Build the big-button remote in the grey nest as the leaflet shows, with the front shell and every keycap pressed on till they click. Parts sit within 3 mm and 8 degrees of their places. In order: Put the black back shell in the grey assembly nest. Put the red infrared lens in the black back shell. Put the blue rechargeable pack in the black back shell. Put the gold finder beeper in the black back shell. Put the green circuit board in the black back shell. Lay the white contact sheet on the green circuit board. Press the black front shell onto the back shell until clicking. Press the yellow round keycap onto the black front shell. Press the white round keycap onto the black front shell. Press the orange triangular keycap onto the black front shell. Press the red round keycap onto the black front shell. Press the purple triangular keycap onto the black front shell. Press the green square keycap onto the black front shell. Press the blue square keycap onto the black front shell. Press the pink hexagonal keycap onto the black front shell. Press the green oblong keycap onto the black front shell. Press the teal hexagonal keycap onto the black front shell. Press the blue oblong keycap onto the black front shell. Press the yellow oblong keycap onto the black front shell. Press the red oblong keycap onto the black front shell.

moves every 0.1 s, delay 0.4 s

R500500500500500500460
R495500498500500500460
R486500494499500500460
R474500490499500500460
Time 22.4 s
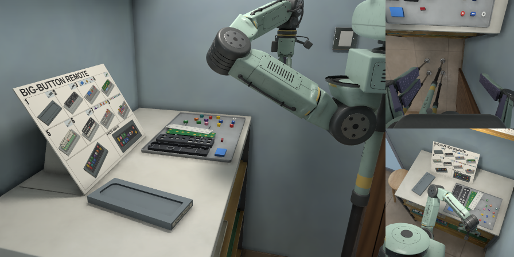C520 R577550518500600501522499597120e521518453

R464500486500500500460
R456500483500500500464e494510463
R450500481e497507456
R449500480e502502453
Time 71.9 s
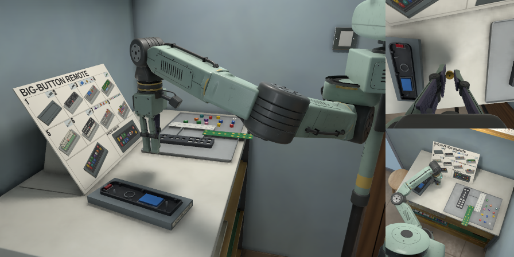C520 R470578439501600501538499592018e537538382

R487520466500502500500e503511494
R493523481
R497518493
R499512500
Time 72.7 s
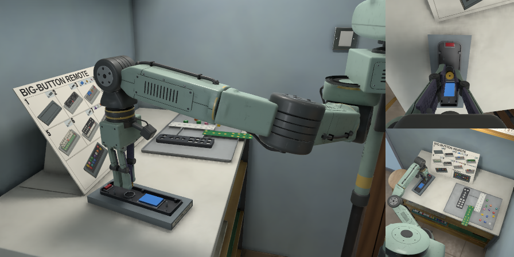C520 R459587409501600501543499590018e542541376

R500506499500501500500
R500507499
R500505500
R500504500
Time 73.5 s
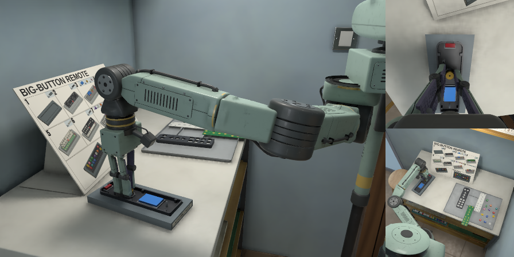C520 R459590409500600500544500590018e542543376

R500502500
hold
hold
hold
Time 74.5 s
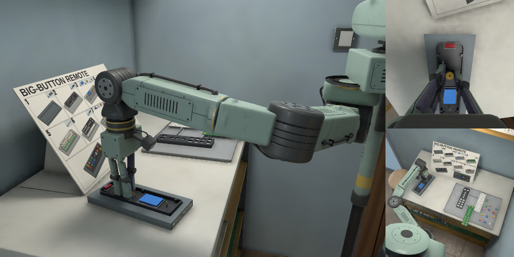C520 R459592409500600500544500590018e542544376

hold
R500491500500500500534
R501481501e502488502
R506471509500499500500
R513470518500498500500
R521476531500498500500
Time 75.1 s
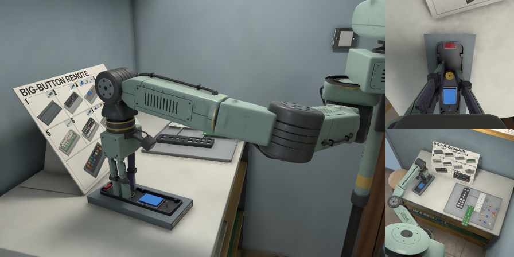C520 R459592409500600500544500590024e542544376

R528486540500497500500e505487500
R531494546e505489500
R532498545500498500500
R533500547500497499500
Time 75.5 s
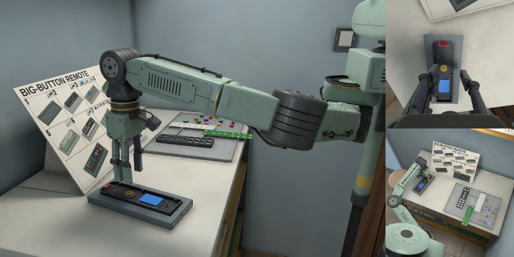C520 R462581413500600500542500591051e542539377

R532500547500497499500e496494506
R532500548500498499500e494492509
R532500547501498500500e493492510
R532500548501497500500e491492512
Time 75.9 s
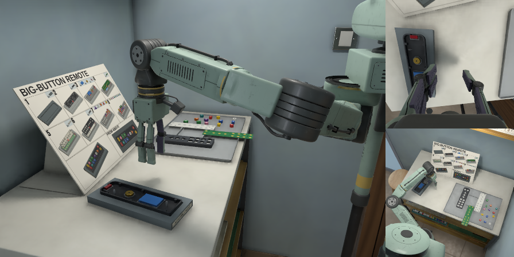C520 R475578432499600500540501592058e544535377

R531500546e489491515
R532500547500498499500e487490519
R532500547500498499500e486489522
R532500547501497499500e484492524
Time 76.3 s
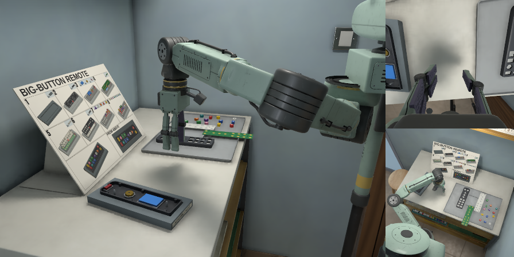C520 R486578449499600499537501593058e542532380

R532500547501497500500e478503526
R531500546501498500500e477505529
R532500547501498500500e479498534
R532500547500498500500e479499538
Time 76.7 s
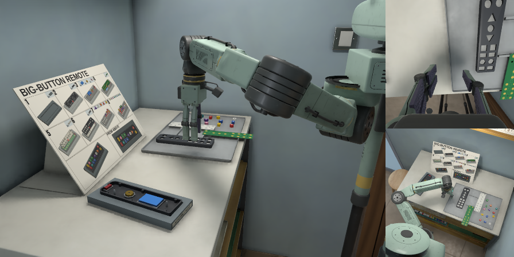C520 R501578470500600499533501594058e537527387

R532500546500497500500e477505541
R531504546e481502541
R530507545501498499500e485498543
R526516538501498500500e484511539
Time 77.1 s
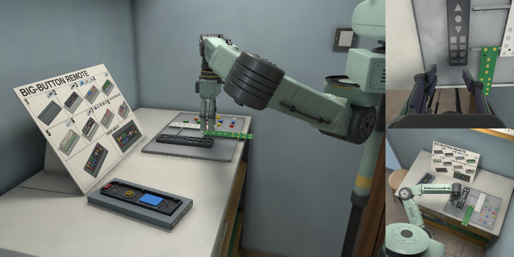C520 R514578490499600500529500596058e528527399

R518523527501498500500e484522529
R511526516
R504521506500499500500
R501512500
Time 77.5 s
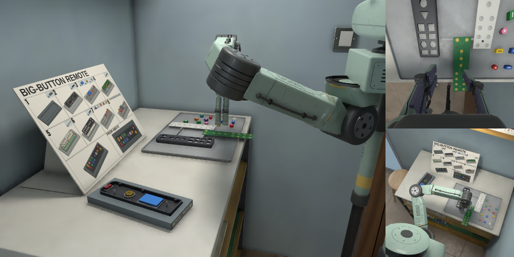C520 R525580506500600500527500596058e520526417

hold
hold
hold
R499505500
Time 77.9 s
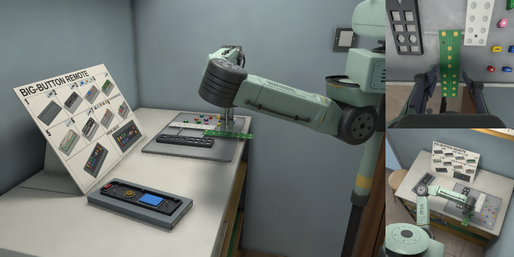C520 R530590514500600499524501597058e516533426

R499510500
R500512500
R501510500
R500506500
R500503500
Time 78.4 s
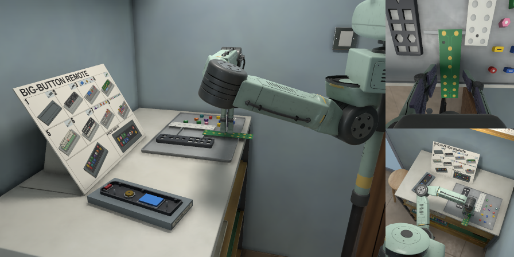C520 R530591514500600500524500597058e515534426

hold
R500501500
R500500500500500500484
hold
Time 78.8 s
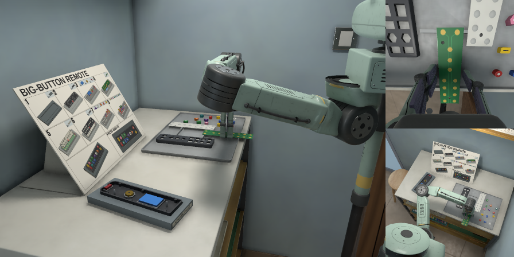C520 R530595514500600500524500597058e515536426

hold
hold
hold
hold
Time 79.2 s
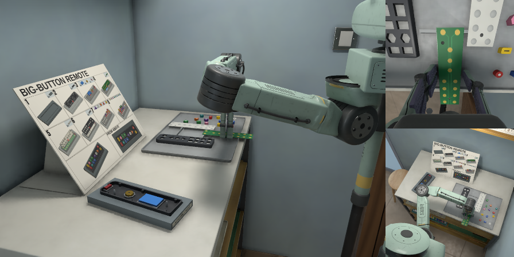C520 R530595514500600500525500597055e515536426

hold
R500500500500500500490
hold
hold
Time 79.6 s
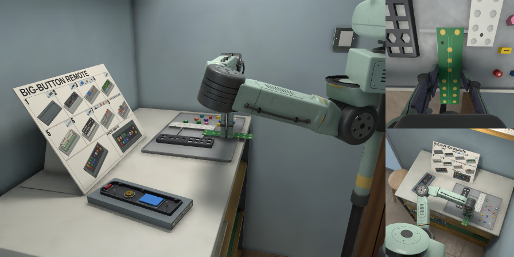C520 R530595514500600500525500597049e515536426

hold
hold
R500491500
R499481499
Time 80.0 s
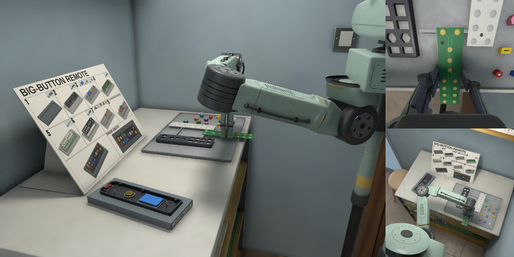C520 R530595514500600500525500597049e515536426

R495470493500501500500e506487491
R491466484e508487483
R483470472500502499500e510492470
R477479461500503499500
R473489454
R473495452499502500500
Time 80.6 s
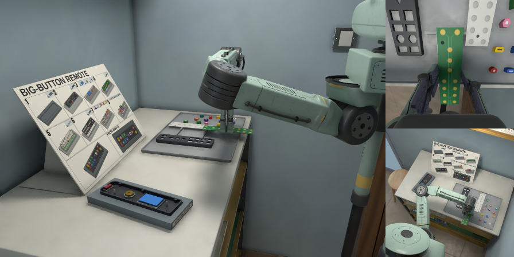C520 R530588513500600500525500597049e516533424

R472499451499503500500e517512457
R472501451e520508459
R471501451500502500500e526498460
R472500452500503500500e527496464
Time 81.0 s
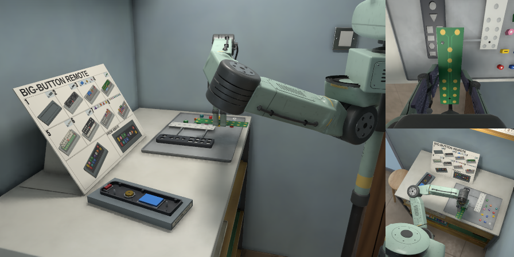C520 R523579501500600501528499596049e521533410

R472500452e524502469
R472500452499502500500e523500473
R472500451499503500500e526493475
R473499452500503501500e523496479
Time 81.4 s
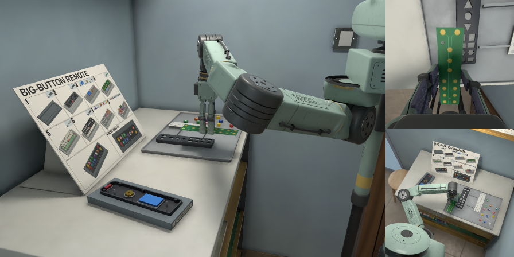C520 R510579478501600501531499595049e529536392

R472500452500502501500e519504481
R472501453500502500500e515506485
R472501452499502500500e516495489
R472500452499502501500e515492491
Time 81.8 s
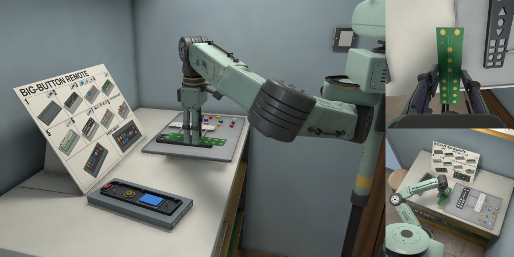C520 R500579461501600501534499594049e539536380

R472499452499503501500e511496493
R472500453e506504494
R472501453500502500500e503506496
R472503453500502501500e499507498
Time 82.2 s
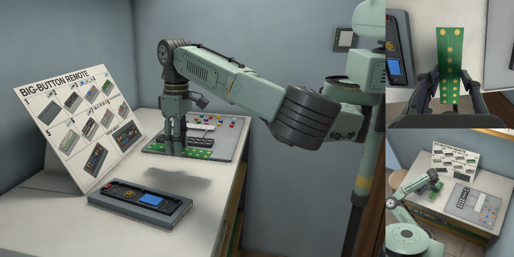C520 R487579438501600501538499592049e547536374

R476511459499502501500e499509498
R482519469499502501500e498511498
R489522482e499513497
R495520494e500510497
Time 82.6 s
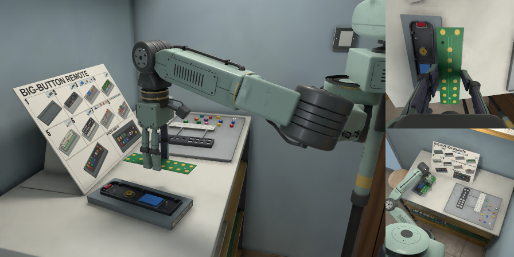C520 R476579418501600501541499591049e550537371

R499512500
R500504501500501500500
hold
hold
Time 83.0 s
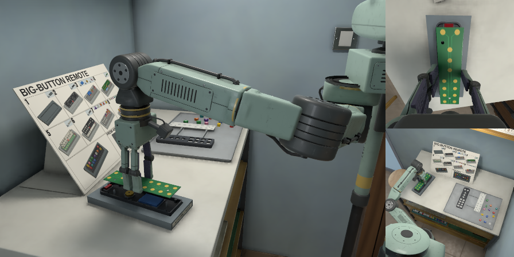C520 R468585404500600500544499590049e549541370

R499502500
R499504500
R500506500
R500505501
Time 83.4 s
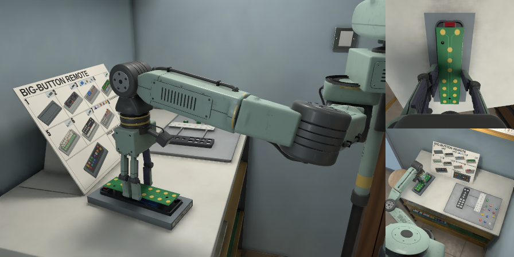C520 R468588404500600500545500590049e549543370

R500504500
R500503500
R500503500
hold
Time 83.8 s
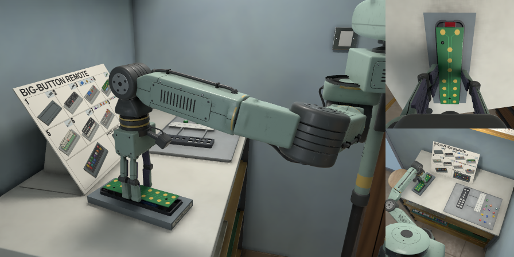C520 R468589404500600500545500590049e549544370

hold
hold
hold
R500500500500500500510
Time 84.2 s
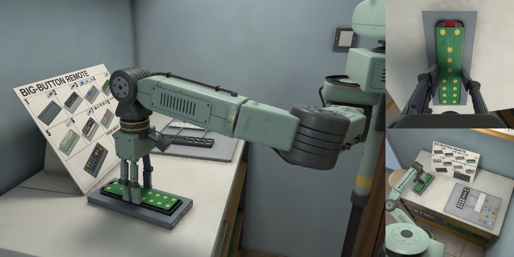C520 R468591404500600500544500590049e549544370

R500500500500500500507
hold
hold
hold
hold
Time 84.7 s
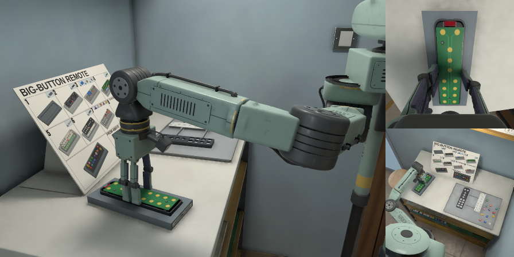C520 R468591404500600500544500590050e549544370

R500490500
R501480502
R503472514500499500503
R506471527500498500503e495482509
R509479542500498500500e491483512
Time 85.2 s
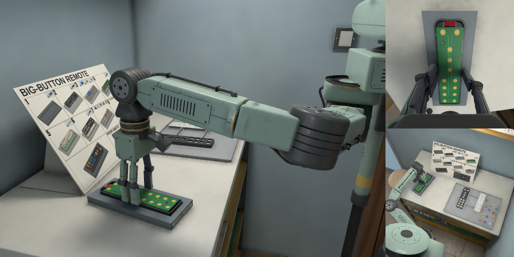C520 R468591404500600500544500590056e549544370

R512489552500498500500e489488513
R513497557500498500500e486493514
R513500558500497500500e484494516
R513500557e482495518
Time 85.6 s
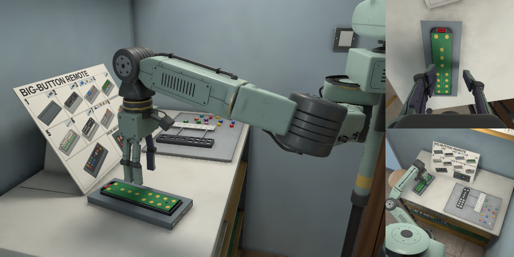C520 R469580412500600500543500590059e548539372

R514500558500498500500e481494521
R514500558500498500500e480493524
R513501557501497499500e479494526
R512500557e479494529
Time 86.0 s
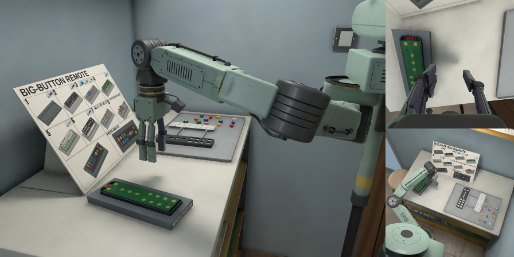C520 R474578432500600500540500592059e543535377

R513500557501498500500e480493531
R513500558500498501500e480494534
R513499557500498500500e480494537
R513500557500498500500e481495540
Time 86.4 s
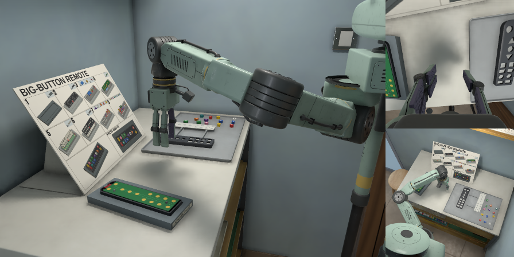C520 R480579459500600500537500593059e534532387

R513500556501497500500e484494540
R513500557
R513499558501498500500
R513500557500498500500e489497547
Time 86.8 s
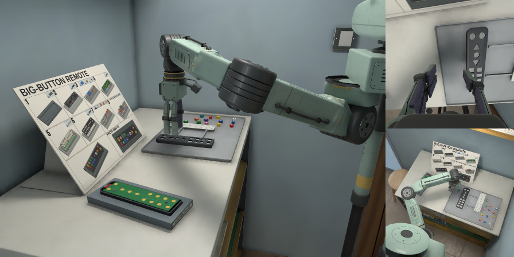C520 R485578483500600499534500594059e526530402

R513500557500498501500e492496549
R513502558500498501500e495497550
R513506556501498500500
R511516548501498500500
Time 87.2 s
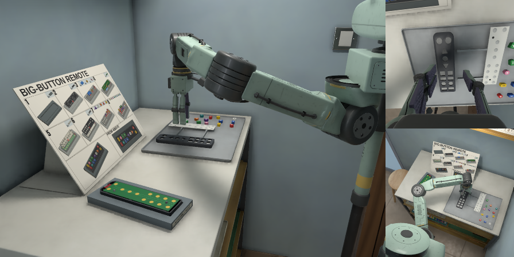C520 R490578507501600500531500595059e519528420

R509524537501498501500
R504526521
R502523508501499500500e497509505
R500514501
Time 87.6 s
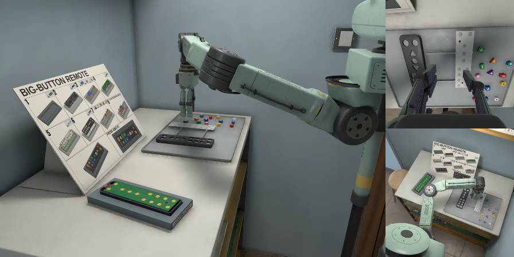C520 R495580530501600500528500596059e516527441

hold
hold
hold
R500505499
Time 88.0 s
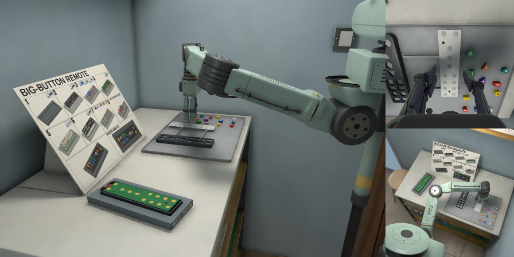C520 R497589538500600500526500596059e515533450

R500510499
R500513500
R500510500
R500506500
R500503500
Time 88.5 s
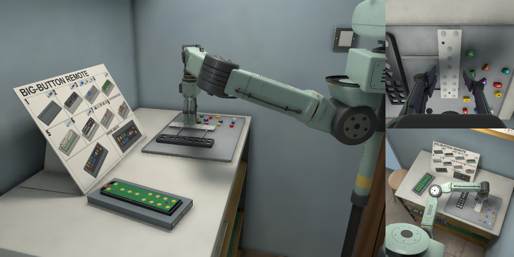C520 R497591538500600500526500597059e514533449

hold
hold
R500500500500500500482
hold
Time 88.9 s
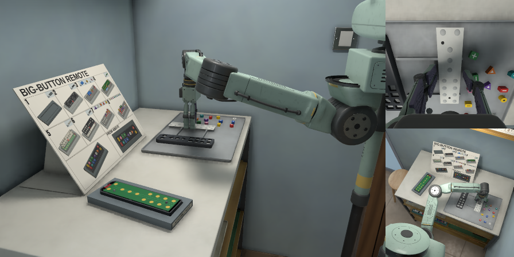C520 R497595538500600500526500597059e514535449

hold
hold
hold
hold
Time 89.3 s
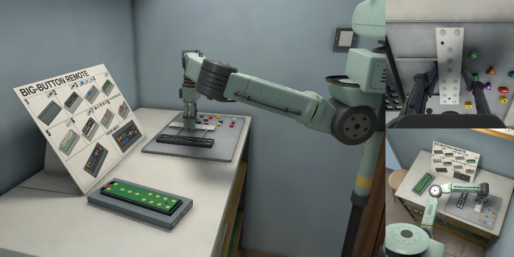C520 R497595538500600500526500597058e514535449

hold
hold
R501491500
R500481499
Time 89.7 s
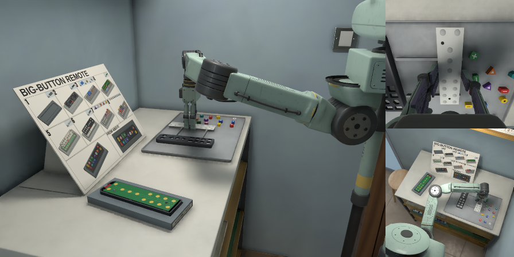C520 R497595538500600500526500597049e514535449

R498470492500501500500e505483495
R496466483
R493470469500502500500
R490478457500502500500
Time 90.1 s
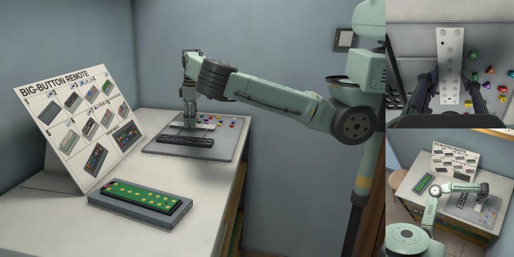C520 R497593538500600500526499597049e514535449

R488488448499502500500e505493454
R487494446499502499500e507496454
R487499446499502499500e508500454
R487500446500502499500e510502454
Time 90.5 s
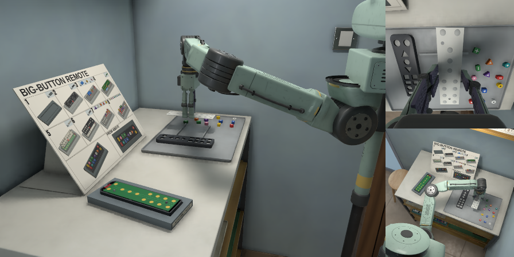C520 R496582531500600501528499596049e516529443

R488500446500502500500e512503455
R488500446499502500500e513504458
R487500446499502500500e514505461
R487501447499502499500e516505463
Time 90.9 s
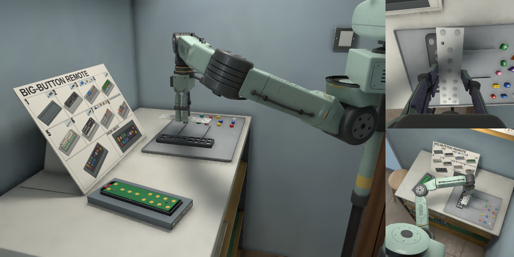C520 R490578507500600501531500595049e518527424

R488501447500502499500e518506464
R488500445500502500500e519506465
R488499446500502500500e519506468
R487500446499502500500e519506471
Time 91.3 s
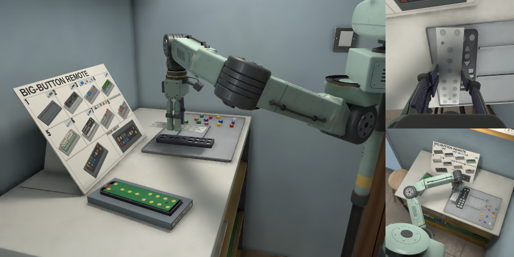C520 R486578487500600500533500594049e524529406

R487501447499502500500e519506474
R487500446499502500500e519507475
R488500447500502500500e518506478
R488500446500502500500e518505480
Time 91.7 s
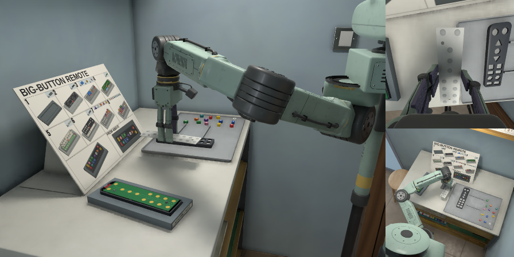C520 R480578462500600501537499593049e532532391

R487501446499502500500e516505483
R487500446499502500500e515505485
R488501447500502500500e513505487
R488503448500502500500e512505489
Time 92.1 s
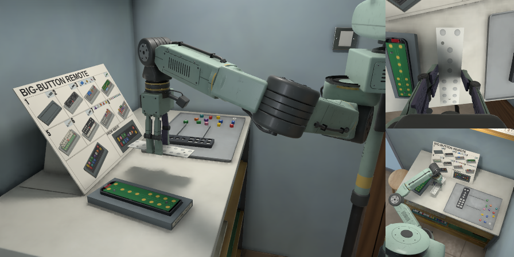C520 R475578440500600501539499592049e539535381

R490510456499502500500
R492517465499502500500
R495521479
R498520491
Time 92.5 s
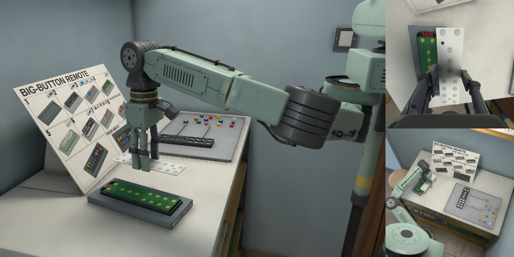C520 R470579417500600501542499591049e546537374

R499513499
hold
hold
hold
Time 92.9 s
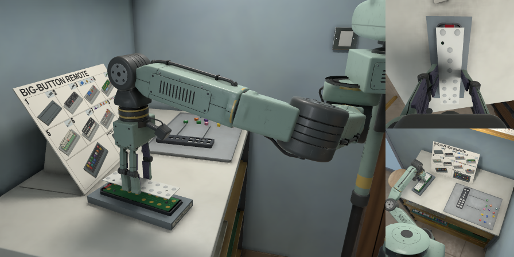C520 R468586404501600500544499590049e549541371

R500501500
R500503500
R500505500
R500505500
R501505500
R501504500e501500499
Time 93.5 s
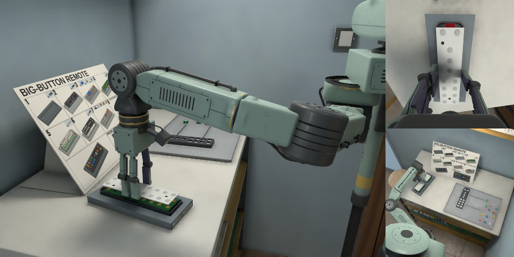C520 R467588404500600500544500590049e549543370

R500503500e502498499
hold
R500501500
R500501500
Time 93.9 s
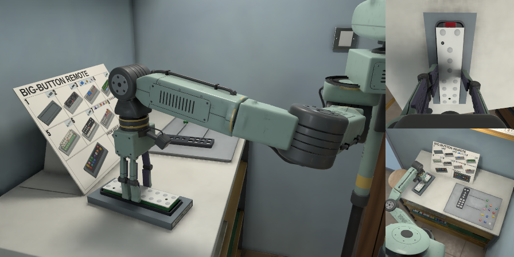C520 R467590404500600500544500590049e549544370

R500501500
hold
hold
hold
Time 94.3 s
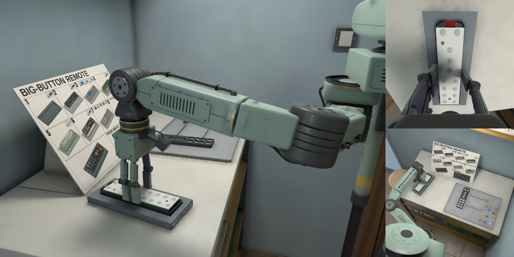C520 R467591404500600500544500590049e549544370

R500500500500500500510
R500500500500500500507
hold
hold
hold
